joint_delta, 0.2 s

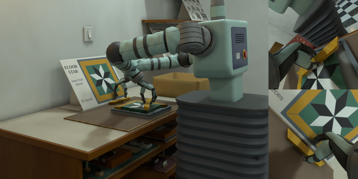R joints 63 31 -57 70 54 -74 76, 633 -121 51, -1 -1 -100, 100 -1 -1, 52, tips 12 7 105, 20 71 106, 6 71 105. L joints 79 32 -85 87 143 -85 -68, 370 13 69, 0 0 -100, 89 45 0, 20, tips 12 -23 104, 20 -56 106, 5 -56 105. Torso joints 268. Base. Camera -440 1390 423, 54 -83 -18, -84 -54 0

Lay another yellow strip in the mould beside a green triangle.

R501501500502501499500501t500500500i500500500m500500500 L519458485505522433457485t503484495i499509498m500507498 B500500500
